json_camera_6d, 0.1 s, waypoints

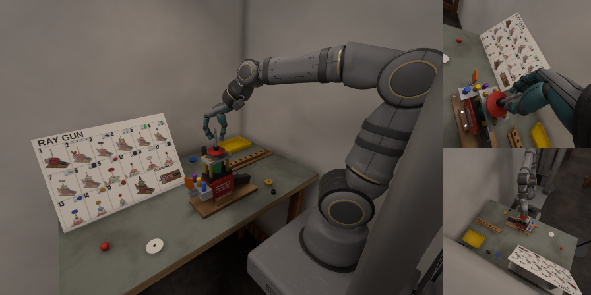R -21 -37 647, 1 89 46, -92 -18 36, 20, tips 13 19 105, 21 52 105, 6 51 106. Base. Camera 507, -3 -89 -45
{"arm": {"position": [-0.021, -0.037, 0.647], "rotation": [-0.400, 0.419, -0.815, -0.916, -0.177, 0.359], "gripper": 0.020, "thumb": [0.013, 0.019, 0.105], "index": [0.021, 0.052, 0.105], "middle": [0.006, 0.051, 0.106]}, "base": [0.000, 0.000, 0.000]}

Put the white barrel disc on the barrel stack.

{"arm": {"position": [-0.035, -0.076, 0.609], "rotation": [-0.394, 0.420, -0.818, -0.919, -0.174, 0.353], "gripper": 0.048, "thumb": [0.013, 0.005, 0.104], "index": [0.020, 0.070, 0.105], "middle": [0.005, 0.070, 0.105]}, "base": [0.000, 0.000, 0.000]}
